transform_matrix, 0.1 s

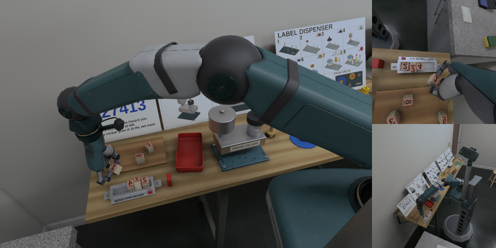R 254 608 77, 55 -24 -80, -71 37 -60, 0, tips 19 55 116, 24 88 99, 5 41 64. Camera -148 335 576, 75 10 -66, 6 -100 -7
matrix: -0.445 -0.710 0.546 0.254 -0.895 0.375 -0.241 0.608 -0.034 -0.596 -0.802 0.077; gripper: 0.000; thumb: 0.019 0.055 0.116; index: 0.024 0.088 0.099; middle: 0.005 0.041 0.064

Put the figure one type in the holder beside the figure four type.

matrix: -0.086 -0.798 0.597 0.230 -0.996 0.067 -0.053 0.604 0.002 -0.599 -0.801 0.077; thumb: 0.021 0.065 0.109; index: 0.024 0.083 0.099
